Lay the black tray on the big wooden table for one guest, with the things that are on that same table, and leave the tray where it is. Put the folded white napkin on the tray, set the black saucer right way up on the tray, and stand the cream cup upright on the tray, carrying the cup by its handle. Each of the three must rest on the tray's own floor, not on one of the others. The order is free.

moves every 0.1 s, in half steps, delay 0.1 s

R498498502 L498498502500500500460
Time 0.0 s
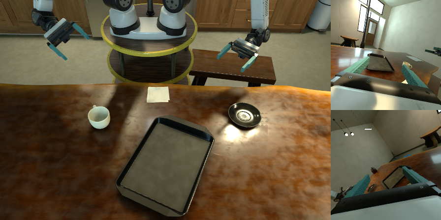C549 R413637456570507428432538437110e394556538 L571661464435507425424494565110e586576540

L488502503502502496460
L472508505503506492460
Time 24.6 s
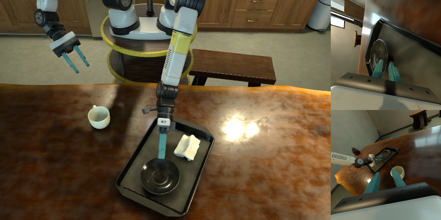C549 R415662450559549436420525446040e400554535 L498709376493557418505582557021e523599481

R505566489524502534500 L507432546506502499500
R505566489523502532500 L508416543510502497500
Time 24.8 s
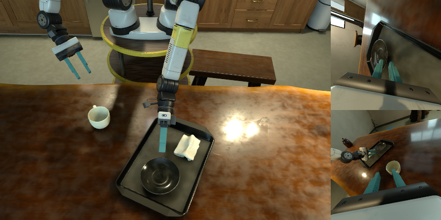C549 R416669449552561440417519448040e403554533 L498705381493558419505582557021e524593484

R505566487521502532500 L527424550516502496500
R505564487521500532500 L548442559518504498500
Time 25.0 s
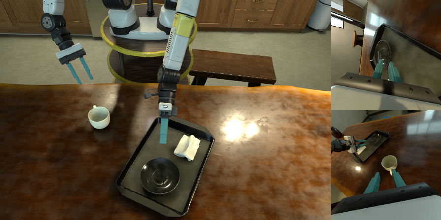C549 R416677448544572446415514450040e405554530 L499696386493560421506580560021e524584489

R507560487521500530500 L571464565518504498500
R507554485517502526500 L581482566516502498500
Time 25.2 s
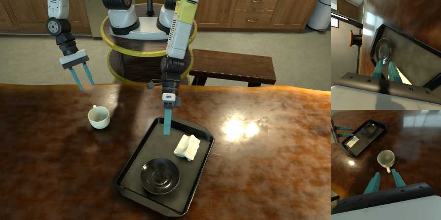C549 R417684446535580452413508451040e408556526 L504689392492565425508576565021e527575496

R507544485510502519500 L585492566516502498500
R507532489505500510500 L583492568516504498500
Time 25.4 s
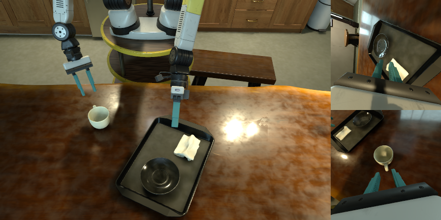C549 R417690444526587457413502451040e412558520 L513687399492570429509572569021e533570501

R506516495 L583492570516504498500
R502504500 L583492568516502498500
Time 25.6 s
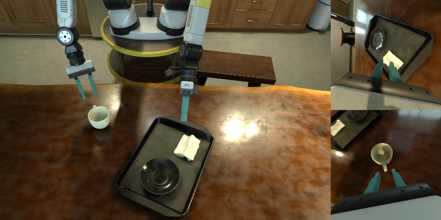C549 R418694442523589459413500451040e413559517 L522686406492574433510568573021e539567507

L583492568516502498500
L581490568516504498500
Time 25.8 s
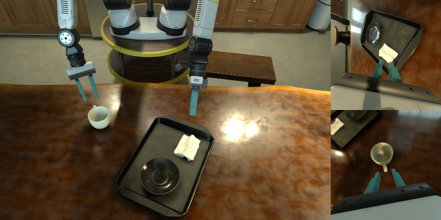C549 R418695442522589459413500451040e413560516 L531686414492577437511563577021e545564512

L583490568516504498500
L581490566516504498500
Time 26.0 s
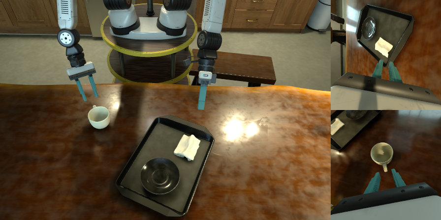C549 R418695442523589459413500451040e413560516 L540685421492581442513559580021e550562518

L577492563514502499500
L568492557512502499500
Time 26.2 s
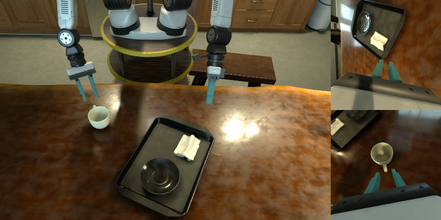C549 R418695442523589459413500451040e413560516 L549684428491584447514554583021e555561524

L551494543510502499500
L533496529
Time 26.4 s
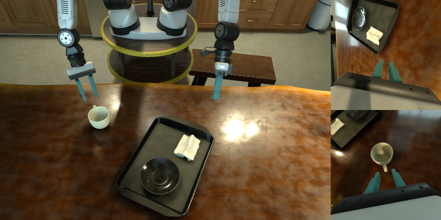C549 R418695442523589459413500451040e413560516 L556683435491587451515550585021e558560529

L516498515504500500500
hold
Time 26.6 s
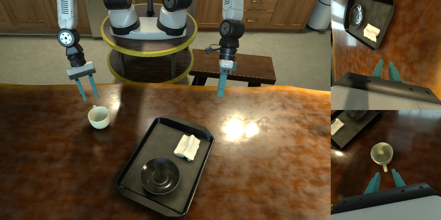C549 R418695442523589459413500451040e413560516 L560683438491588453516548586021e560559531

hold
hold
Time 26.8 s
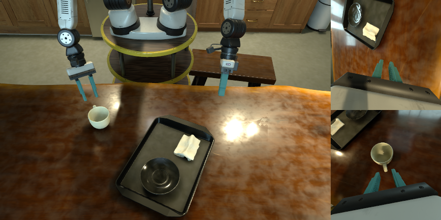C549 R418695442523589459413500451040e413560516 L561683438491588454516547587021e559559531

hold
hold
R498498504 L496498502
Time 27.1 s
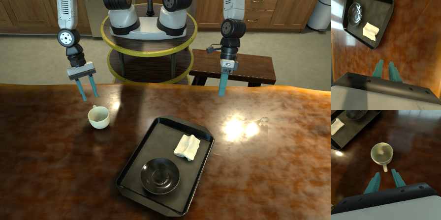C549 R418695442523589459413500451040e413560516 L561683438492588454516547587021e559559531

hold
hold
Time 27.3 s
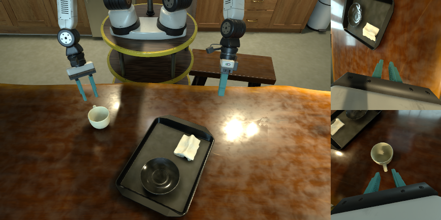C549 R418695442523589459413500451040e413560516 L561683438492588454516547587021e559559531

hold
R504512498500502500500
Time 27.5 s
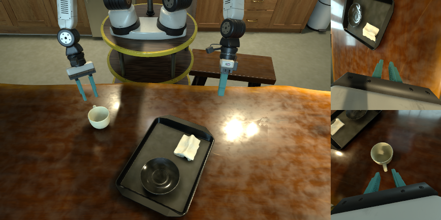C549 R418695442523589459413500451040e413560516 L561683438492588454516547587021e559559531

R507524493
R511538487500502500500
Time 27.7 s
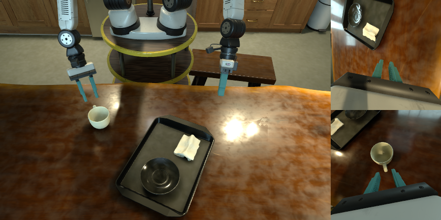C549 R419697442522589459412500452040e413560516 L561683438492588454516547587021e559559531

R512544483500502500500
R511542485500502500500
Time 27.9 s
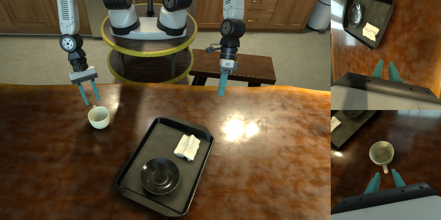C549 R420701440522589459412500453040e411563513 L561683438492588454516547587021e559559531

R509534487
R505526489
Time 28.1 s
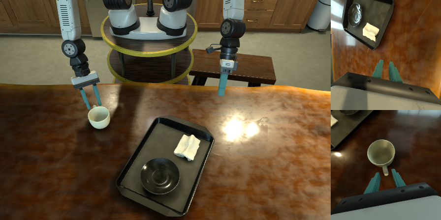C549 R421706438522589460412500453040e409567509 L561683438492588454516547587021e559559531

R503518492
R504510498
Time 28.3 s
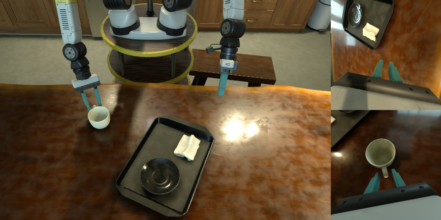C549 R422708437522589459412500453040e407570507 L561683438492588454516547587021e559559531

hold
hold
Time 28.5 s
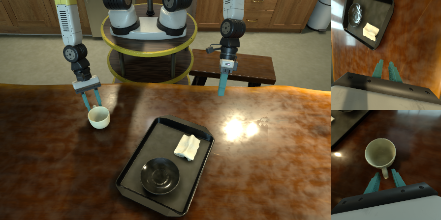C549 R422709436522589459412500453040e407571506 L561683438492588454516547587021e559559531

R500498502500500500460
hold
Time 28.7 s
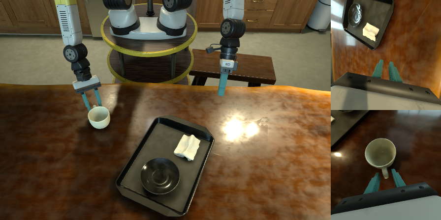C549 R422709436522589459412500453040e407571506 L561683438492588454516547587021e559559531

hold
hold
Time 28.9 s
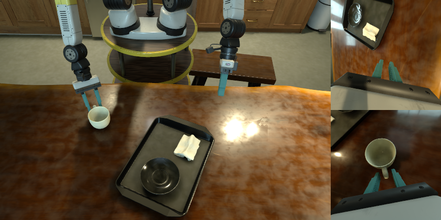C549 R422709436522589459412500453040e407571506 L561683438492588454516547587021e559559531

hold
hold
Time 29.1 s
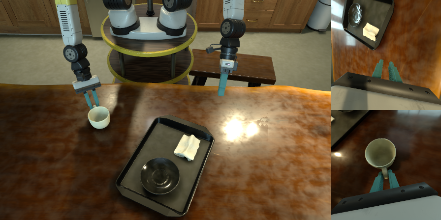C549 R422709436522589459412500453012e407571506 L561683438492588454516547587021e559559531

hold
hold
R500496502
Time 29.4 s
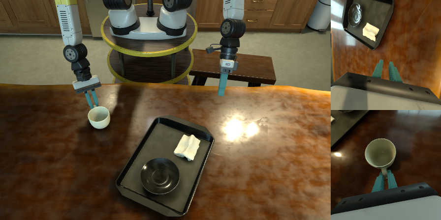C549 R422709436522589459412500453013e407571506 L561683438492588454516547587021e559559531

R500482502
R500464502
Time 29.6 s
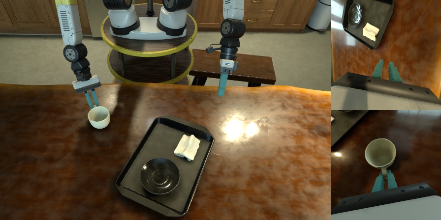C549 R422709436521589460412500453013e407571506 L561683438492588454516547587021e559559531

R502448502
R506438499
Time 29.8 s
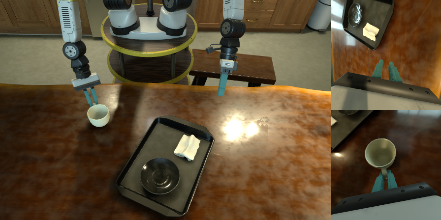C549 R422704436521589460412500453013e410568507 L561683438492588454516547587021e559559531

R506446499
R506460499
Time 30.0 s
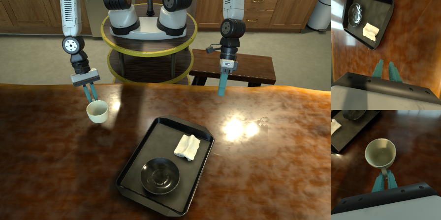C549 R423698436521589460412500453013e415564510 L561683438492588454516547587021e559559531

R502478500
hold
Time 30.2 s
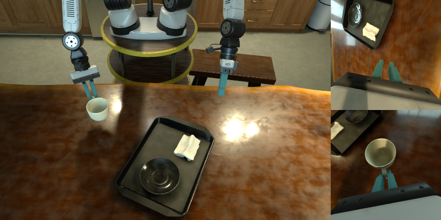C549 R424694436521589460412500453013e418561512 L561683438492588454516547587021e559559531

hold
R500498502
R504498502
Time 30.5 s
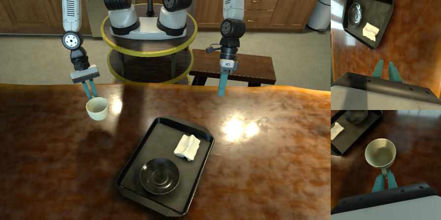C549 R423694436521589460412500453013e419561513 L561683438492588454516547587021e559559531

R518498498498504500500
R535498492498506500500
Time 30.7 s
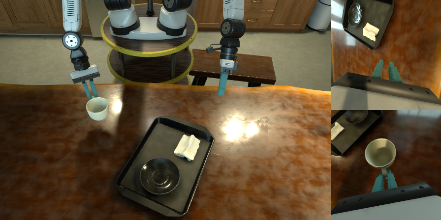C549 R424694436521589460412500453013e419561513 L561683438492588454516547587021e559559531

R561496484498510498500
R582496478498514498500
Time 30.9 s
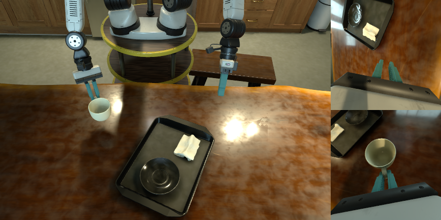C549 R427694435520589459411500455013e421561512 L561683438492588454516547587021e559559531

R596496474498516500500
R600496472498516500500
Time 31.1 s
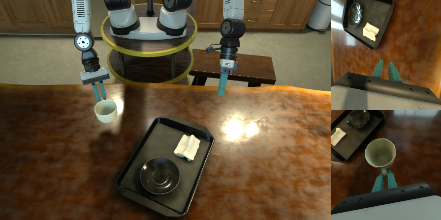C549 R436694433518589458408500460013e425561511 L561683438492588454516547587021e559559531

R602496472500518498500
R602496472500518498500
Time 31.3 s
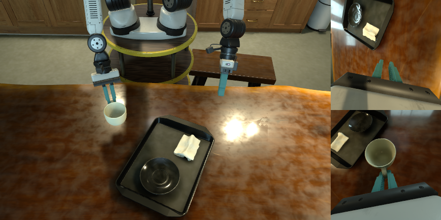C549 R447694429515589456406500466013e433561509 L561683438492588454516547587021e559559531

R602494472498516500500
R600494472498516500500
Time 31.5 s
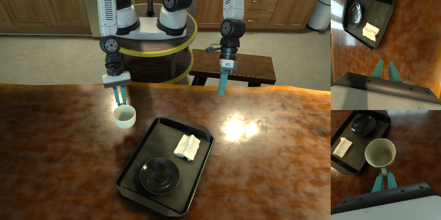C549 R458695426513589456404501473013e448563509 L561683438492588454516547587021e559559531

R602494474498518500500
R604496473498518500500
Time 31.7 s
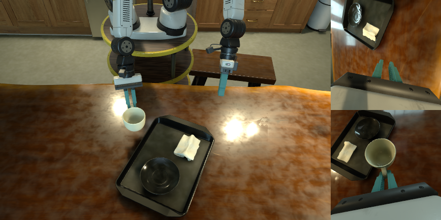C549 R469694423510589455402500479013e464566510 L561683438492588454516547587021e559559531

R602502474498518500500
R594512474498520498500
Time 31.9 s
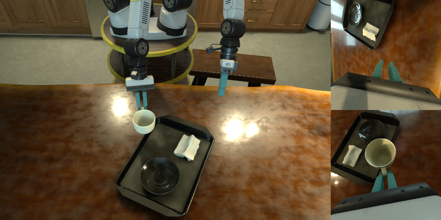C549 R480694420506589455401500486013e482571514 L561683438492588454516547587021e559559531

R570534481496518498500
R541554490498516500500
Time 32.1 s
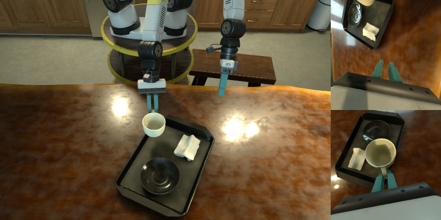C549 R491696417503589455400500493013e496580517 L561683438492588454516547587021e559559531

R516550494498512498500
R506536499
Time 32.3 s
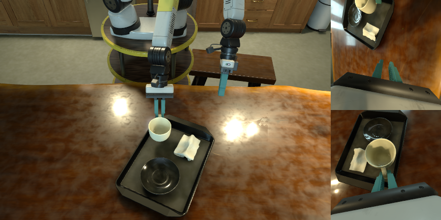C549 R496702416500589454400499499013e503588517 L561683438492588454516547587021e559559531

R498522502
R498516502
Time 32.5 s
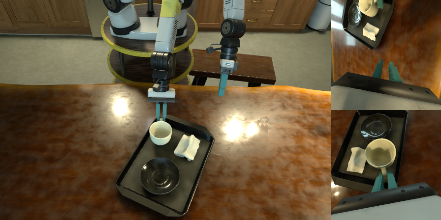C549 R497706415499589454400500502013e504591516 L561683438492588454516547587021e559559531

R498508502
hold
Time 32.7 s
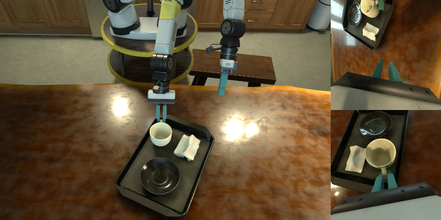C549 R497708415500589454400500501013e503591515 L561683438492588454516547587021e559559531

hold
R498502502502500502523
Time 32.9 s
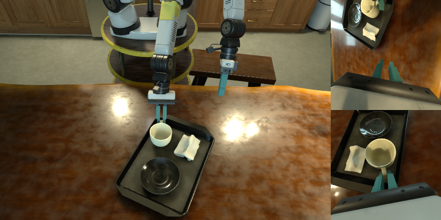C549 R497709415500588453400500501013e503591514 L561683438492588454516547587021e559559531

hold
hold
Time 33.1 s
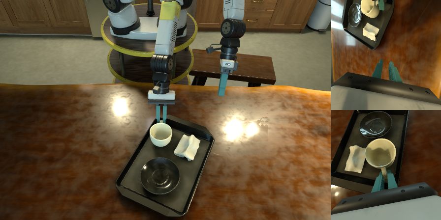C549 R497709415499589454400500502013e504592515 L561683438492588454516547587021e559559531

hold
R496498502
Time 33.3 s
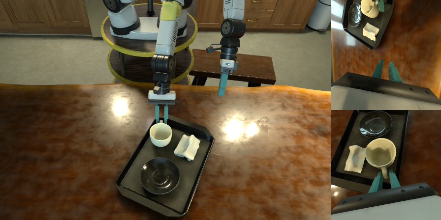C549 R497709415499589454400499501034e504592515 L561683438491588454516547587021e559559531

L498498502
R498496504
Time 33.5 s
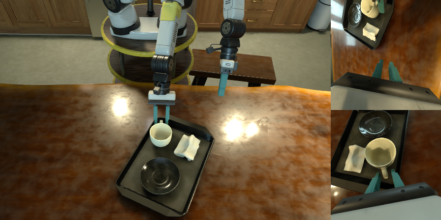C549 R497709415499589454400499501036e504592515 L561683438491588454516547587021e559559531

R499486508
R498470516
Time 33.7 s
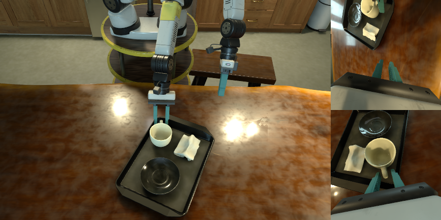C549 R497709415499589454400499501036e504592515 L561683438492588454516547587021e559559531

R499448528
R500432536
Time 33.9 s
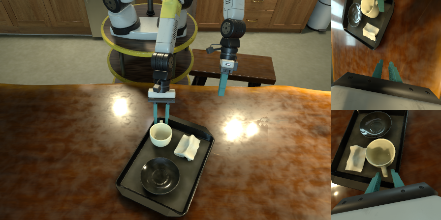C549 R497706417499589454400499501036e504590517 L561683438491588454516547587021e559559531

R496424545 L498498502
R491422551
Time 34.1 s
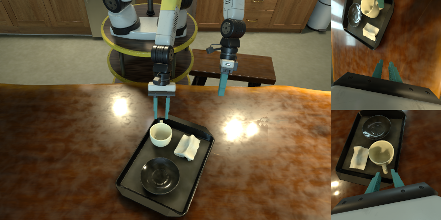C549 R497699420499589454400500501036e504585522 L561683438491588454516547587021e559559531

R480432560
R469446571
